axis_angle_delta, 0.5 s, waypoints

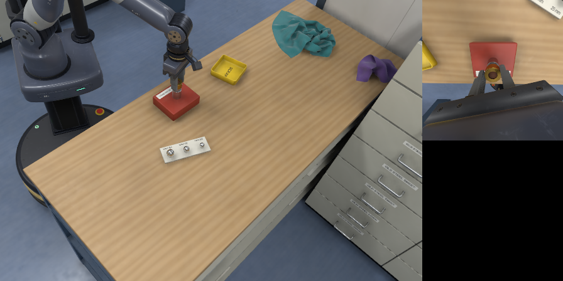R 363 393 961, 1 2 -100, 64 -77 -1, 34. Camera 1183 64 1883, -50 30 -81, 39 92 10

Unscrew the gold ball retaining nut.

position: -0.2 -0.1 0.0; rotation: -0.02 0.03 1.00 2.3; gripper: 4.9
